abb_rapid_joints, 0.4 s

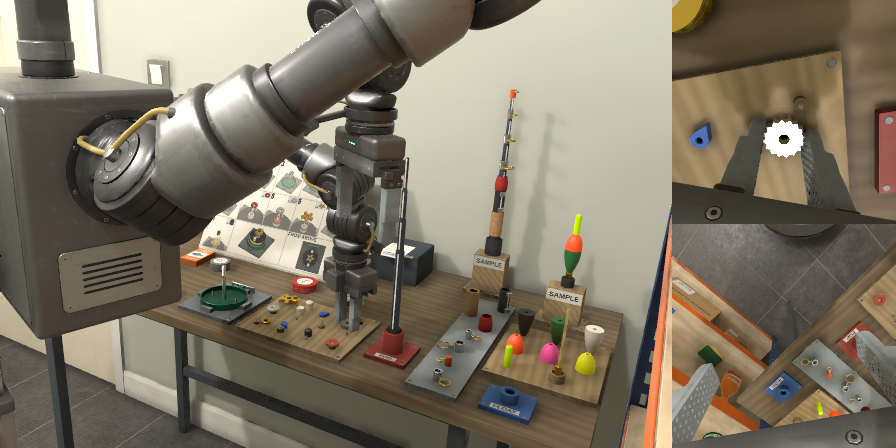R joints 142 43 -112 139 -72 36 -160, 356 -270 313, -1 0 -100, 26 97 0, 110. L joints 92 -15 -123 63 -60 16 -12, 544 -49 12, 1 0 -100, -6 -100 0, 30. Torso joints 705. Camera -195 -827 561, 64 71 -31, 75 -66 4
T_ROB_R: MoveAbsJ [142.0,43.0,-112.0,139.1,-71.5,35.7,-160.3], vmax, fine, tool0;
T_ROB_R: g_MoveTo 110.0;
T_ROB_L: MoveAbsJ [92.1,-14.8,-123.2,63.0,-59.8,16.1,-11.9], vmax, fine, tool0;
T_ROB_L: g_MoveTo 29.6;
Set_torso [704.5];

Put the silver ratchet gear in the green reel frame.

T_ROB_R: MoveAbsJ [142.0,42.8,-112.0,139.2,-71.4,35.7,-160.1], vmax, fine, tool0;
T_ROB_L: MoveAbsJ [95.7,-11.1,-120.8,70.9,-60.9,14.9,-11.6], vmax, fine, tool0;
T_ROB_L: g_MoveTo 1.3;
